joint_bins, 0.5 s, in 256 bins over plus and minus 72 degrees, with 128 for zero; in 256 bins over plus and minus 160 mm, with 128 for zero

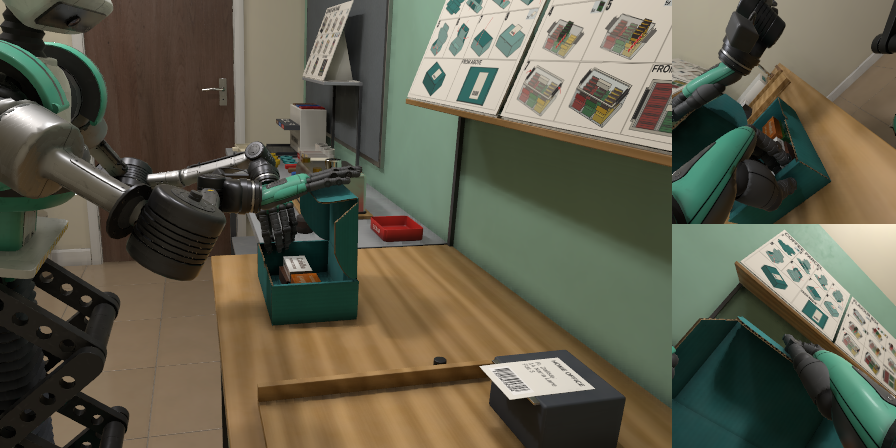R joints 71 30 -91 115 -24 -86 93, 557 -7 166, 75 -1 -66, 66 -1 75, 28, tips 56 103 75, 26 141 101, 4 153 102, -18 145 97, -40 123 85. L joints 29 36 -20 103 85 -78 -67, 471 117 67, 14 -24 -96, 4 97 -24, 4, tips 16 -35 124, 24 -54 125, 3 -55 125, -13 -55 121, -28 -51 109. Torso joints 217. Base. Camera 312 -1041 459, 24 93 -28, 97 -24 3

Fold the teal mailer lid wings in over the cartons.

123 122 116 105 93 129 151 77 128 128 128 128 128 128 128 128 128 128 128 128 128 128 128 128 128 128 128 128 128 128 0 128 128 128 128 131 126 128 128 128 128 127 128 128 128 128 128 128 128 128
